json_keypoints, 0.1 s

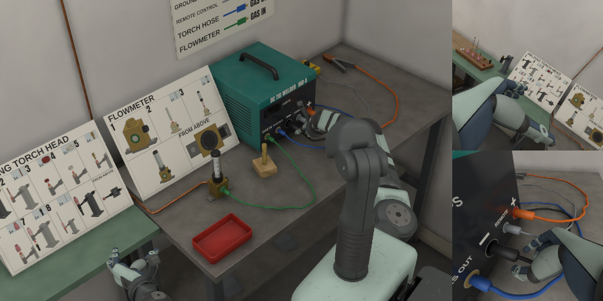R 607 -642 58, 73 8 -67, -18 -94 -30, 19, tips 13 18 104, 12 61 106, 6 37 62, -8 34 56. L 491 201 296, 51 -83 -23, -83 -54 12, 81, tips 13 10 103, 18 -89 104, 3 -89 105, -11 -90 102. Base. Camera -272 686 1322, 52 -56 -65, -76 -65 -6
{"right": {"points": [518.8, -651.2, 139.0, 610.3, -623.6, 63.9, 603.5, -659.9, 52.2], "thumb": [12.6, 17.6, 104.4], "index": [12.4, 60.7, 105.7], "middle": [5.6, 37.0, 62.0], "ring": [-8.1, 34.0, 55.8]}, "left": {"points": [430.0, 300.3, 323.7, 449.0, 173.4, 302.2, 532.6, 228.0, 289.6], "thumb": [12.6, 10.3, 103.3], "index": [17.8, -89.0, 104.3], "middle": [3.4, -89.5, 105.3], "ring": [-10.6, -90.1, 102.1]}, "base": [0.0, 0.0, 0.000]}

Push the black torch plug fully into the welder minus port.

{"right": {"points": [518.7, -651.3, 139.1, 609.8, -625.8, 63.2, 603.8, -657.9, 52.9], "thumb": [12.6, 21.6, 104.4], "index": [12.4, 55.7, 105.7], "middle": [5.6, 36.3, 61.4], "ring": [-8.1, 34.0, 55.9]}}
